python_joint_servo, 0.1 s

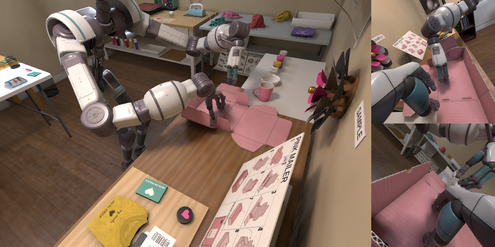R joints 87 33 -64 93 81 -62 -44, 768 -5 24, 22 1 -98, 2 100 2, 74, tips 21 10 153, 30 105 154, 6 105 155. L joints 79 33 -32 91 76 -89 -34, 783 156 131, 0 0 -100, -32 95 0, 28, tips 21 -34 153, 30 -82 154, 6 -82 154. Torso joints 434. Base. Camera 1052 -806 698, -38 64 -67, 88 47 -6
right.servo_j([1.523, 0.582, -1.112, 1.617, 1.406, -1.081, -0.766])
right.gripper.move(0.074)
right.move_thumb(0.021, 0.010, 0.153)
right.move_index(0.030, 0.105, 0.154)
right.move_middle(0.006, 0.105, 0.155)
left.servo_j([1.384, 0.572, -0.565, 1.581, 1.333, -1.561, -0.592])
left.gripper.move(0.028)
left.move_thumb(0.021, -0.034, 0.153)
left.move_index(0.030, -0.082, 0.154)
left.move_middle(0.006, -0.082, 0.154)
torso.move(0.434)
base.move(0.000, 0.000, 0.000)

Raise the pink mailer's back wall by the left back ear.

right.servo_j([1.522, 0.576, -1.122, 1.606, 1.394, -1.083, -0.767])
right.gripper.move(0.075)
right.move_thumb(0.022, 0.011, 0.153)
right.move_index(0.031, 0.107, 0.155)
left.servo_j([1.503, 0.468, -0.621, 1.304, 1.401, -1.631, -0.915])
left.move_index(0.029, -0.081, 0.155)
